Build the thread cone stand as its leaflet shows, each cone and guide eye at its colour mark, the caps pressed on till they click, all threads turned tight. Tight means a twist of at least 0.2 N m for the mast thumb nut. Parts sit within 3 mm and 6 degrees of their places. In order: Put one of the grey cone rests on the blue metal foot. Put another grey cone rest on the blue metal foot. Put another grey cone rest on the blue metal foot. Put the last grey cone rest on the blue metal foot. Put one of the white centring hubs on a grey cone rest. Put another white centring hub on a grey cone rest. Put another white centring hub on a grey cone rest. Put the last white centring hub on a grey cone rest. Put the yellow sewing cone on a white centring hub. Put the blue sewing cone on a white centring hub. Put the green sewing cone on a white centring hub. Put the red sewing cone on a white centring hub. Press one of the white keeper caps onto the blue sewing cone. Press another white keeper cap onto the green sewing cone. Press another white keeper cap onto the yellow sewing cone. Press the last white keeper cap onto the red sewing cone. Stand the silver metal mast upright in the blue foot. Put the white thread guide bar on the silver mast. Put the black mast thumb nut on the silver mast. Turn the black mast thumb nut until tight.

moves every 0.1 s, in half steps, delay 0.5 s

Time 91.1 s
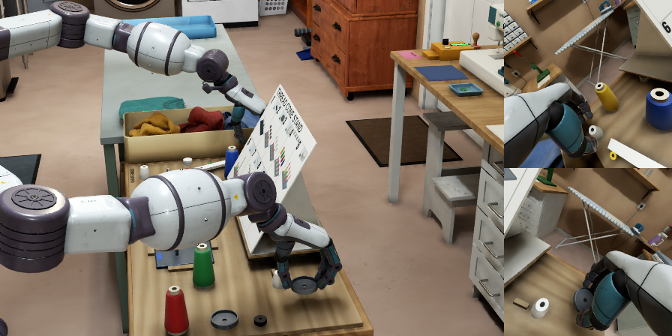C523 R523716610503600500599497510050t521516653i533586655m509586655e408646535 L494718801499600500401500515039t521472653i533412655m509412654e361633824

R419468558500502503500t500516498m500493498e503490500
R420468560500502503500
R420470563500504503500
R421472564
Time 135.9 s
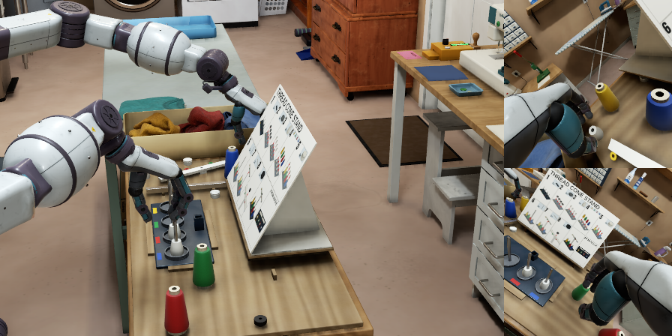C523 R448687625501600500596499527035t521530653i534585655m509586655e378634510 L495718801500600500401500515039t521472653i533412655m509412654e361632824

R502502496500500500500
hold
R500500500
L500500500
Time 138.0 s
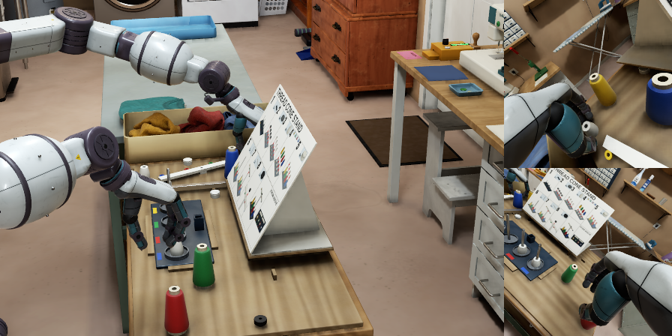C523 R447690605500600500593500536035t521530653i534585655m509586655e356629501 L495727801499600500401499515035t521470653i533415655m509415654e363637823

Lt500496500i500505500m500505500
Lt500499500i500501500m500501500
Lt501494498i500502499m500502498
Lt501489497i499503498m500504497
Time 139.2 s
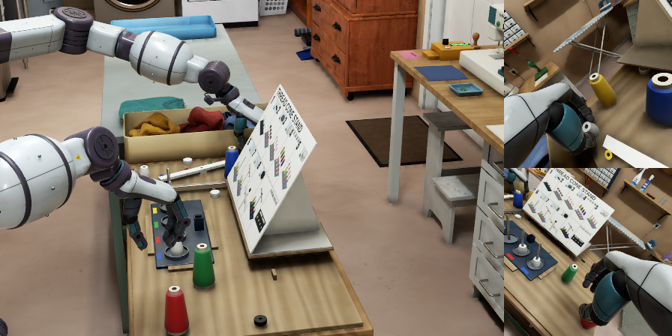C523 R447690605500600500593500536035t521530653i534585655m509586655e356629501 L495727801499600500401499515020t521463653i534423654m509424654e363637823

L463422443e466462519
L455434433500500500500e470468516
L452446426e473472514
L451458421
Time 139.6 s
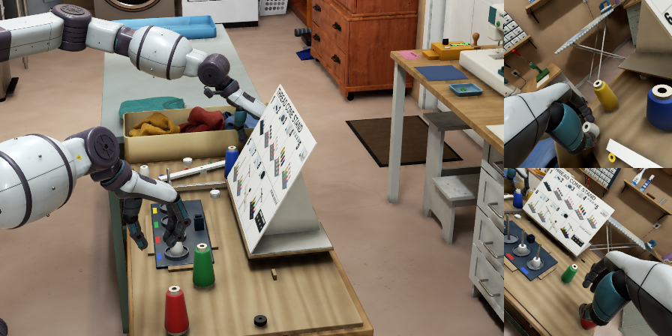C523 R448690605500600500593500536035t521530653i534585655m509586655e356629501 L495719801500600500401500515019t521463653i534424654m509424655e362635824

L449462418
L448464417
L446470415
R500500500 L446476415t502489498i499505499e494486502
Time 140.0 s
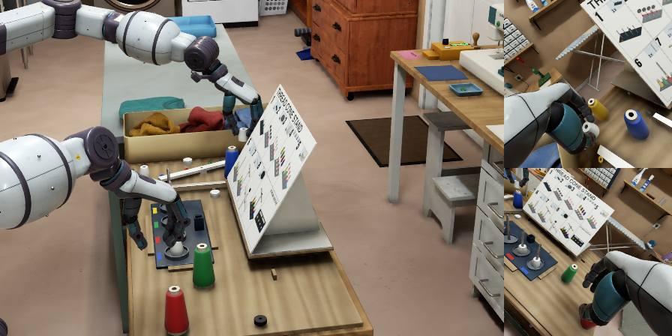C523 R447690605500600500593500536035t521530653i534585655m509586655e356629501 L487704788501600501401501515019t521463653i534424654m509424655e356627827

L445478413e496486501
L445480413e502490499
L445484413e506492498
L442490413e512496496
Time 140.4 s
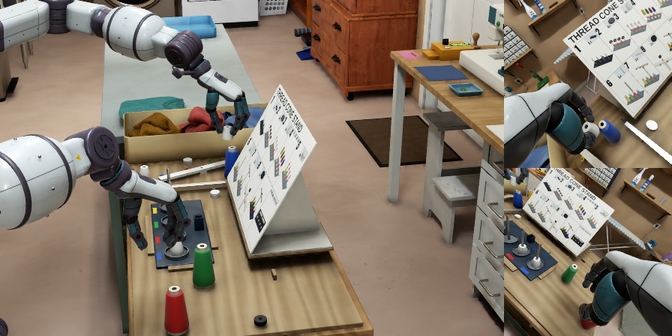C523 R447690605500600500593500536035t521530653i534585655m509586655e356629501 L476696771501600501401501515019t521463653i534424654m509424655e351623830

L445484413e518494491
L444490412e524496489
L445492411e530494487
L444500412e535498486
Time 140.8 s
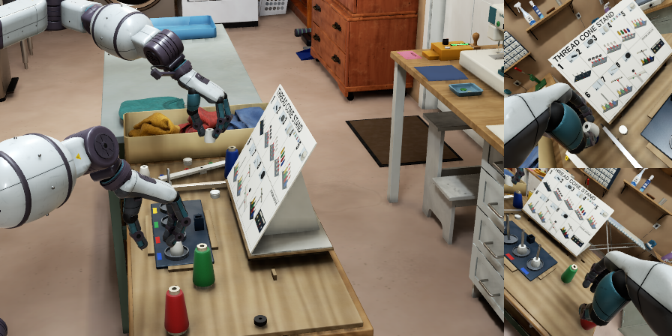C523 R447690605500600500593500536035t521530653i534585655m509586655e356629501 L464692753501600501401501514019t521463653i534423655m509424655e350621830

L449500418e536498484
L455506429e538498480
L471512454e527504486
L487514480
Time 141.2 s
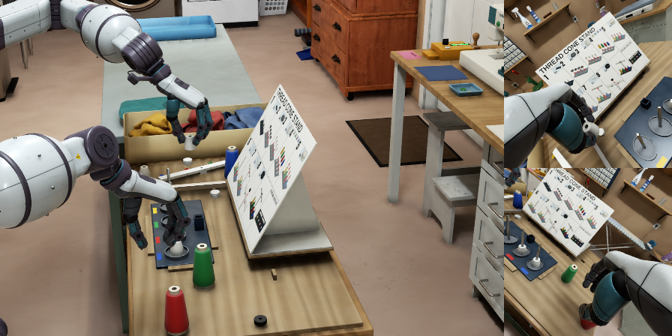C523 R447690605500600500593500536035t521530653i534585655m509586655e356629501 L452689735501600501401501514019t521463653i534423655m509424655e353620829

L496510495
hold
L500500500
hold
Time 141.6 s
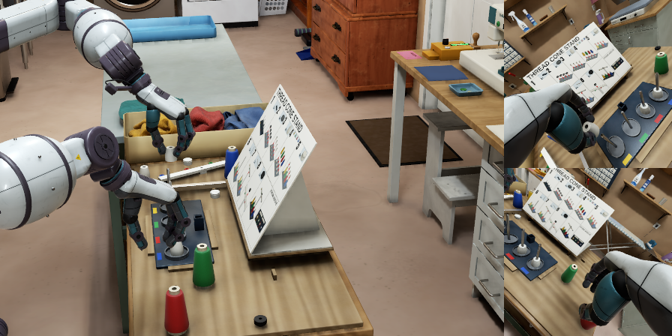C523 R448690605500600500593500536035t521530653i534585655m509586655e356629501 L442689719501600501401500515019t521463653i534423655m509424655e361620825

hold
hold
hold
L497502502502500496500
L494502502503500495500
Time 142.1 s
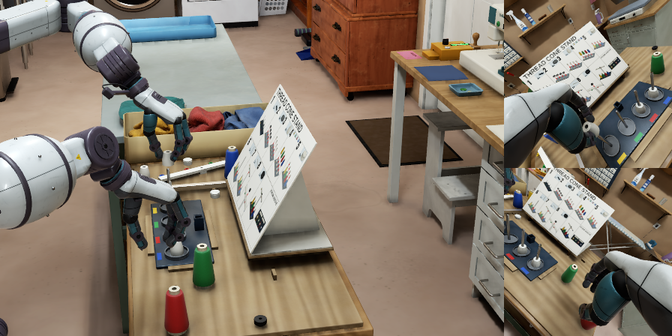C523 R448690605500600500593500536035t521530653i534585655m509586655e356629501 L441691717500600500401500515019t521463653i534423655m509424655e362621824

L496506501
L500510500502500499500
L500516500
L500516500
L500516500
L500514500
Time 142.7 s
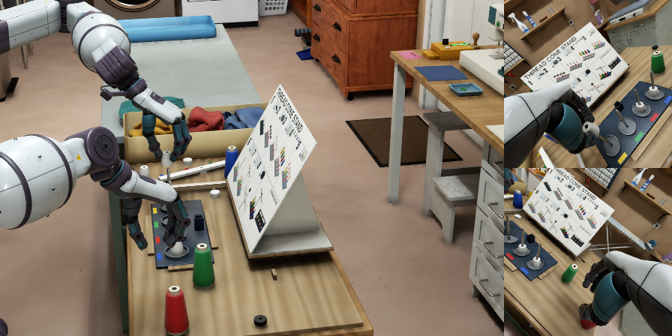C523 R448690605500600500593500536035t521530653i534585655m509586655e356629501 L440691718502600502401502515019t521463653i534423655m509424655e362621824

L500510500t503489497m499507497
hold
hold
hold
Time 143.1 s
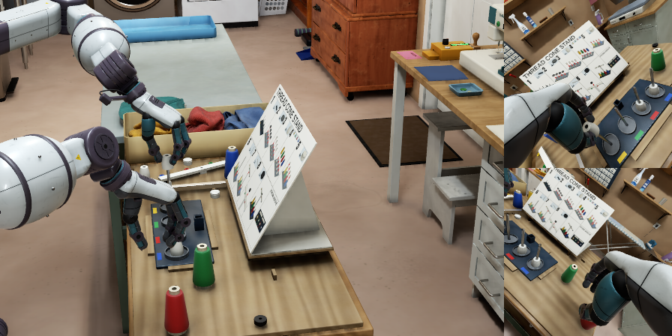C523 R448690605500600500593500536035t521530653i534585655m509586655e356629501 L440694718503600502401502515019t521463653i534423655m509424655e362623824

L499514498
L499534498e506512495
L499556498e506520498
L502572499e506532498
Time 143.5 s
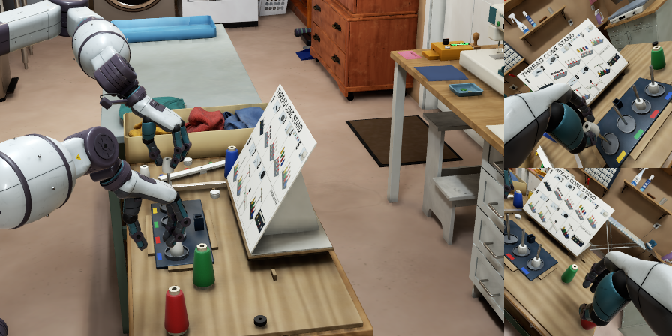C523 R448690605500600500593500536035t521530653i534585655m509586655e356629501 L440696718503600502401502515019t522463653i534423655m509424654e363624824

L502578499e508542494
L499576498t501490497i499506498m500505498e506540495
L499562498e503532498
L499548498e502524499
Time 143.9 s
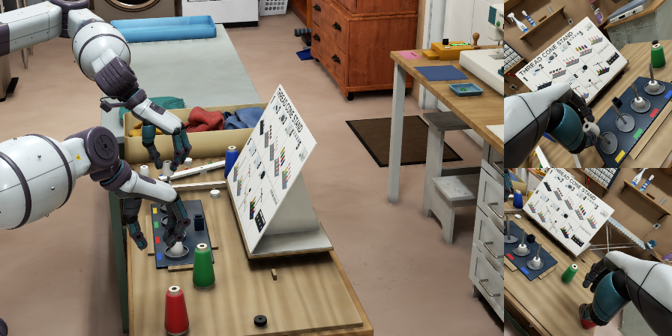C523 R447690605500600500593500536035t521530653i534585655m509586655e356629501 L440699718503600502401502515019t522462653i534423655m508425654e363625824

L499532498
L500522500
L500510500
Lt501492498i499504499m500504499
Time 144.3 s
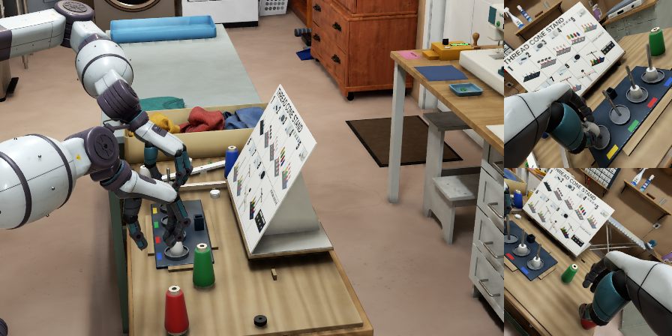C523 R448690605500600500593500536035t521530653i534585655m509586655e356629501 L440715718502600503401502515019t522463653i534423655m508425654e365633822

Lt500497500i500501500m500501500
Lt500501500i500499500m500499500
hold
Li500499500m500499500
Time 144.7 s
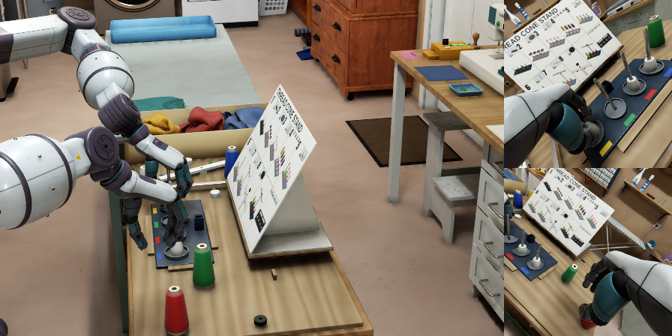C523 R448690605500600500593500536035t521530653i534585655m509586655e356629501 L440723718503600503401502515019t522463653i534423655m508425654e365637822

Lt500501500i500499500m500498500
Lt500503500i500497500m500496500
Lt500506500i500493500m500492500
Lt500505500i500494500
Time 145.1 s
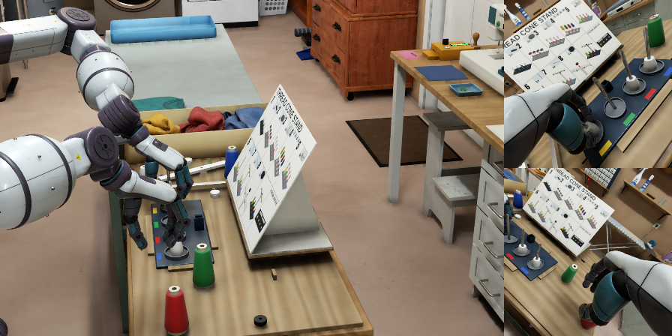C523 R447690605500600500593500536035t521530653i534585655m509586655e356629501 L440723718503600502401502515020t522464653i534423655m508424654e365637822

Lt500502500
Li500499500
Lt500499500
hold
hold
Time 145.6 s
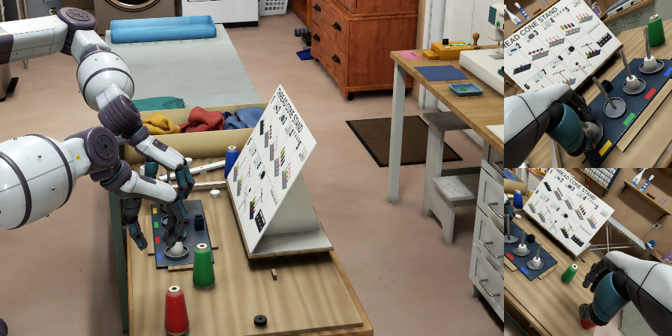C523 R448690605500600500593500536035t521530653i534585655m509586655e356629501 L440723718503600502401502515030t521468653i534417655m509418654e365637822

L500472500t500503500i500497500m501497500
L500440500
L500410500e493450508
L499398498t500501500m500499500e493442508
L500396500e491444507
L498410507e485452510
L489444529500504503500
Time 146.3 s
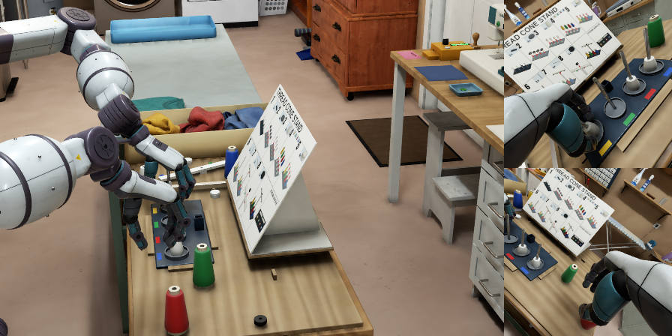C523 R448690605500600500593500536035t521530653i534585655m509586655e356629501 L440721718503600502401502515034t521469653i534415655m509415654e365636822

L476480554500508503500
L466510580498510501500
L459524593498512501500
L456532600500512503500e375510542
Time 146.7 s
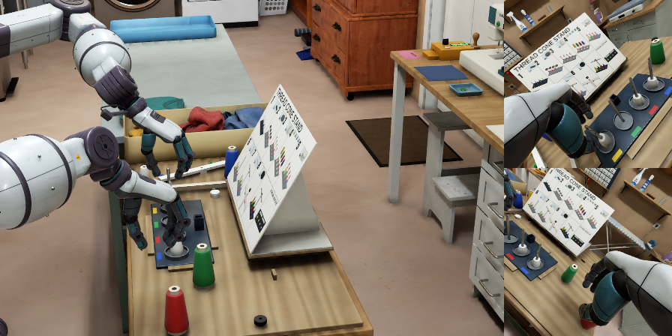C523 R447690605500600500593500536035t521530653i534585655m509586655e356629501 L440701718503600502401503515039t521472653i534412655m509412654e363626824

L457536597500512503500e378508532
L460538595498512501500e382512524
L460542595498512501500e387512517
L459546593500512503500
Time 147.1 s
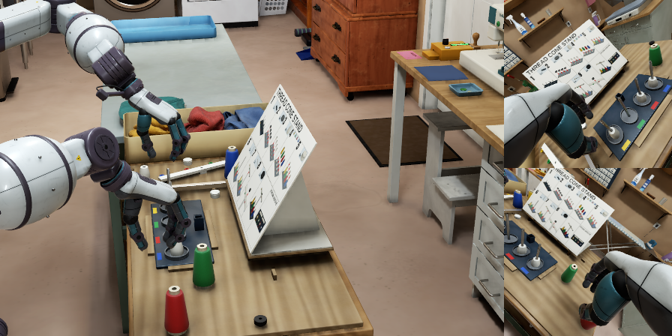C523 R448690605500600500593500536035t521530653i534585655m509586655e356629501 L436695727502600502402502519039t521472653i534412655m509412654e349623830

L460542592498512501500
L462550585498512501500
L468550576500510503500
L480540549500506503500
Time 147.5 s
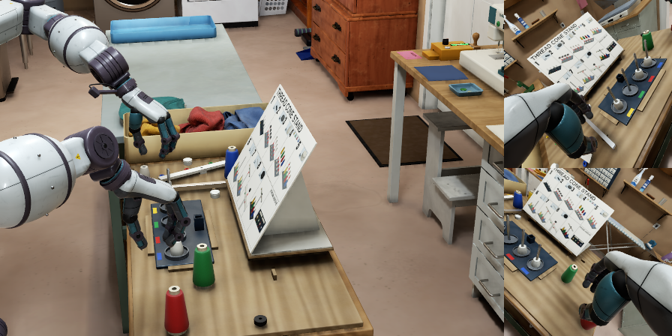C523 R448690605500600500593500536035t521530653i534585655m509586655e356629501 L427702748501600501404501529039t521472653i534412655m509412654e323626838

L492528522
hold
hold
hold
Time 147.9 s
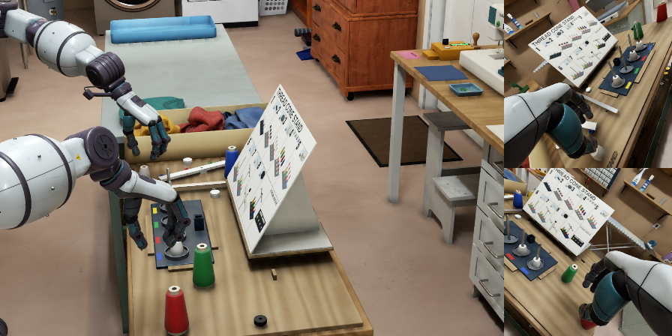C523 R447690605500600500593500536035t521530653i534585655m509586655e356629501 L418712767501600500407501537039t521472653i534412655m509412654e302628839

hold
L500512497502502499500
L502524496
L502534496
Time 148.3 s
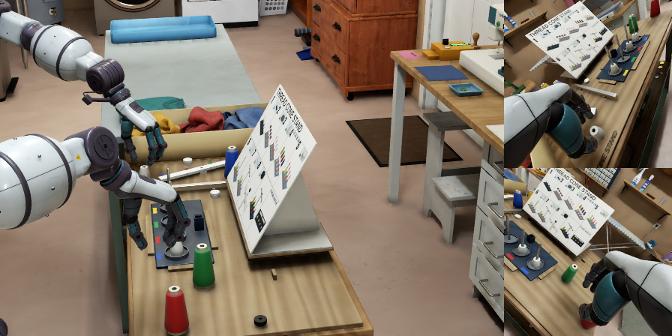C523 R448690605500600500593500536035t521530653i534585655m509586655e356629501 L416718773500600499408500540039t521472653i534412655m509412654e298629839

L502536499
L500532500
L500520500
L500508500
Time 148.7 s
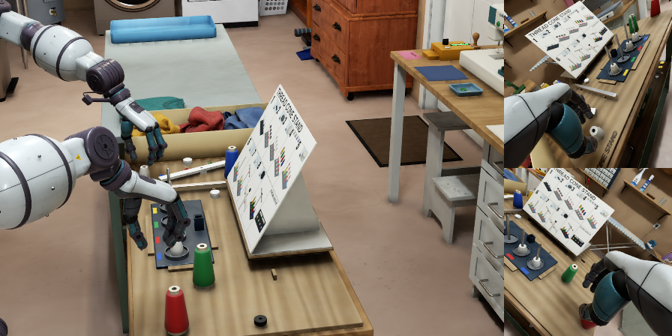C523 R447690605500600500593500536035t521530653i534585655m509586655e356629501 L416718773500600500408500540039t521472653i534412655m509412654e298629839

hold
L500500500
Lt500498500i500502500m500502500
Lt500495500i500506500m500505500
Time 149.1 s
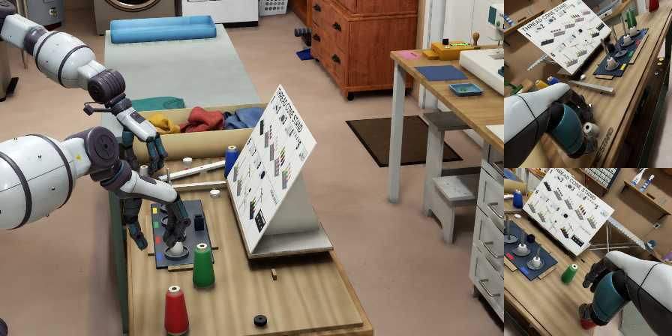C523 R448690605500600500593500536035t521530653i534585655m509586655e356629501 L416726773500600500409500541039t521472653i534412655m509412654e301630839

hold
Lt500496500i500506500m500505500
Lt500496500i500506500m500505500
Li500506500m500505500
Lt500496500i500506500m500505500
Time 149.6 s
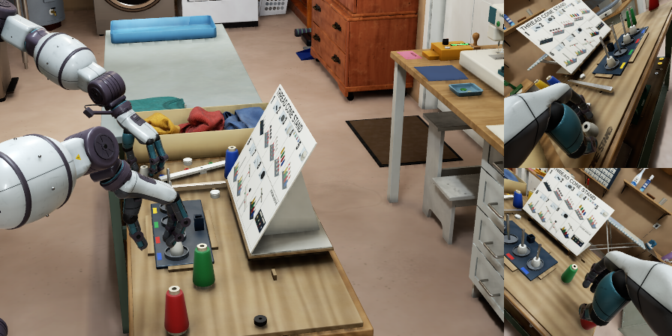C523 R448690605500600500593500536035t521530653i534585655m509586655e356629501 L416727773500600500409500541038t521471653i534413655m509413654e302630839

Lt500496500i500506500m500505500
Lt500501500i500501500m500505500
Lt500497499i499503499m500501499
L500502500t501492498i499504498m500502498
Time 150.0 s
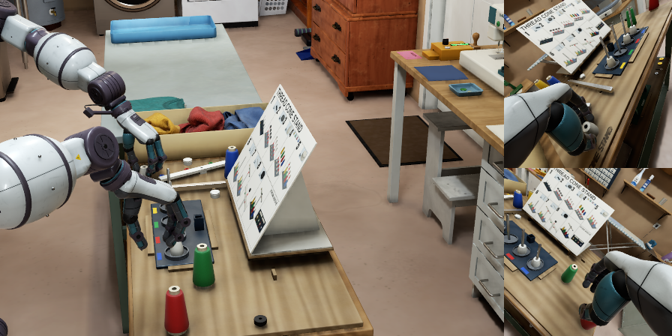C523 R448690605500600500593500536035t521530653i534585655m509586655e356629501 L416727773500600500409500541025t521466653i534421655m509420654e302630839

Lt501488497i499505498m499502498
Lt501490498i499504499
Li499505499
Lm500503499
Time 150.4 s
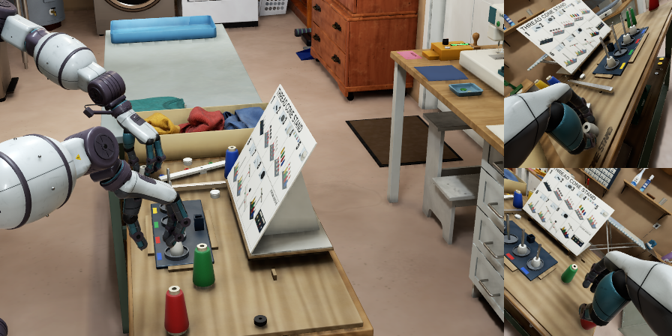C523 R448690605500600500593500536035t521530653i534585655m509586655e356629501 L416727773500600500409500541022t521466654i534424655m509424655e302630839

Lt501491498
hold
L500498500t501490498i499506498m500504499
L502484499
L504468492
L511452469
L520442441t501489497
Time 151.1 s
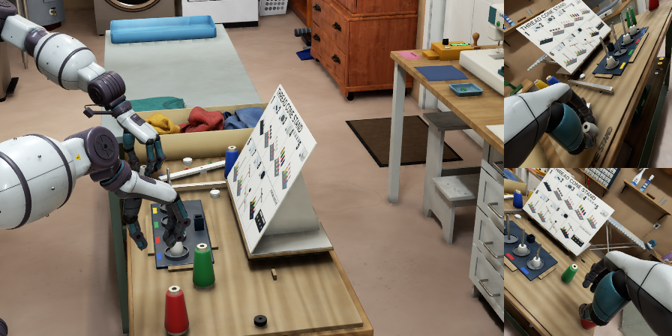C523 R447690605500600500593500536035t521530653i534585655m509586655e356629501 L416727773500600500409500541020t521464653i534425655m509424654e302630839

L529438424i499506498e558488500
L533442416t501488497m500504498e576484497
L535446412i499507498e580486496
L531450410500498500500m500505498e587490491
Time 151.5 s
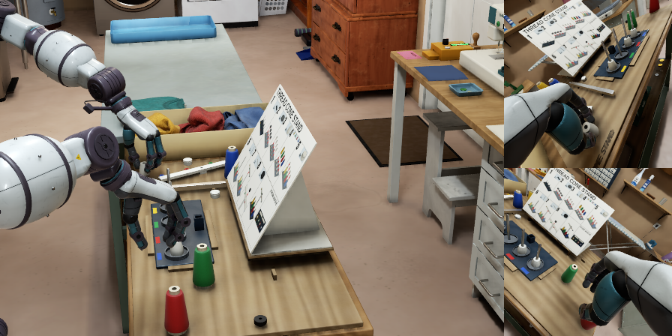C523 R448690605500600500593500536035t521530653i534585655m509586655e356629501 L416722772500600500408500540019t521464653i534425655m509424654e301630839

L531452413499488498500e592488484
L530454415499476498500e598488479
L532456417500468500500e607486475
L530464418498464501500e614486467
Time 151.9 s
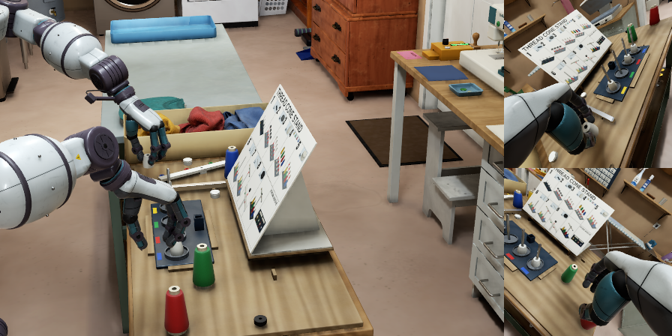C523 R448690605500600500593500536035t521530653i534585655m509586655e356629501 L423710756500600501409500540019t521464653i534425655m509424654e312628839

L532462421500462500500
L530464421500462500500
L528468419500462500500
L530472418500462500500e626482427
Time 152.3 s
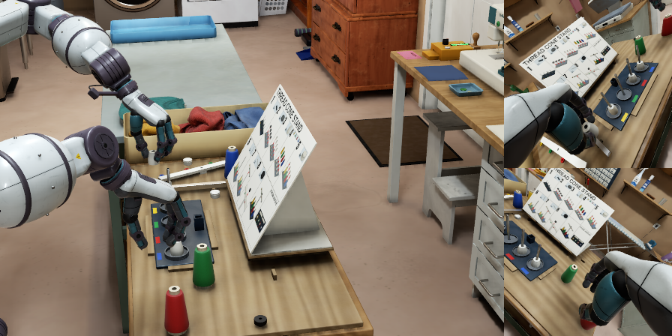C523 R447690605500600500593500536035t521530653i534585655m509586655e356629501 L429700737500600500404500529019t521464653i534425655m509424654e331625836

L530476415502464499500e626482414
L532482417502464499500e620484406
L526496426501468502500e602494413
L521510443501474502500e579504426
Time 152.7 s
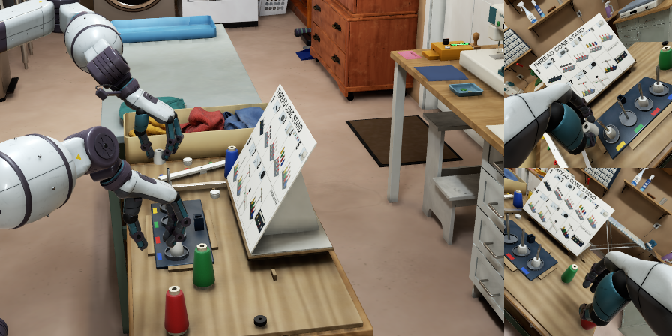C523 R448690605500600500593500536035t521530653i534585655m509586655e357629501 L435692721500600499400500502019t521464653i534425655m509424654e356622827

L511518466500482500500
L505520486500490500500
L500516497502496499500
hold
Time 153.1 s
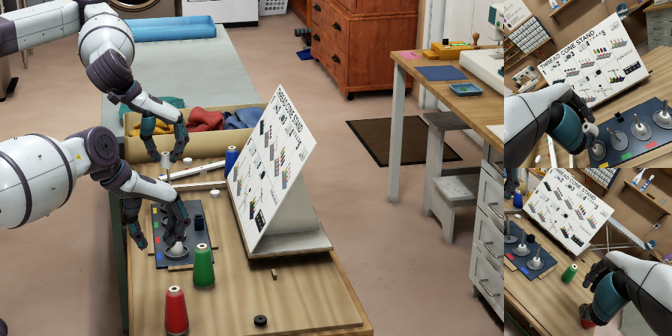C523 R448690605500600500593500536035t521530653i534585655m509586655e357629501 L442687704501600499403500475019t521464653i534425655m509424654e381619811

hold
hold
hold
hold
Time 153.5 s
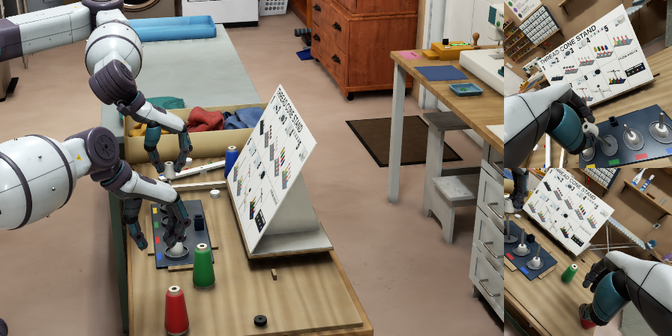C523 R448690605500600500593500536035t521530653i534585655m509586655e357629501 L444691697500600500407500464019t521464653i534425655m509424654e393621800

hold
L498500504
L497502505t502488497
L497506505
L498510501
